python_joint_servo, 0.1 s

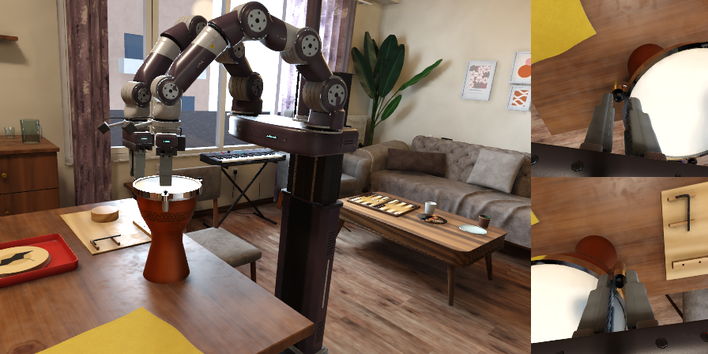R joints -11 41 25 75 1 38 -169, 514 -96 291, 0 1 -100, 0 -100 -1, 18. L joints -13 40 23 75 1 42 167, 515 82 315, -1 -1 -100, -42 -91 1, 18. Torso joints 882. Base. Camera 945 935 575, -65 -72 -24, -75 65 8
right.servo_j([-0.200, 0.724, 0.434, 1.309, 0.010, 0.672, -2.947])
right.gripper.move(0.018)
left.servo_j([-0.226, 0.695, 0.404, 1.312, 0.020, 0.733, 2.915])
left.gripper.move(0.018)
torso.move(0.882)
base.move(0.000, 0.000, 0.000)

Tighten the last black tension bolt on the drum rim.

left.servo_j([-0.228, 0.717, 0.421, 1.310, 0.008, 0.688, 2.935])
